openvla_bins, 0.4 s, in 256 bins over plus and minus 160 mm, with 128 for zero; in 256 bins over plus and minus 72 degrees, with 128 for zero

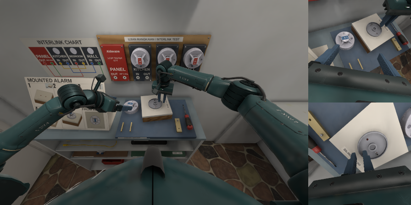R 46 -14 623, 0 67 74, -97 -19 17, 18. L -159 4 500, 42 10 90, 81 40 -42, 105. Base. Head -1 45. Camera 1350, 0 -71 -71

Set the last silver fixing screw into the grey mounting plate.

168 153 105 126 176 178 42 128 128 128 128 128 128 243 128 128 128 128 128
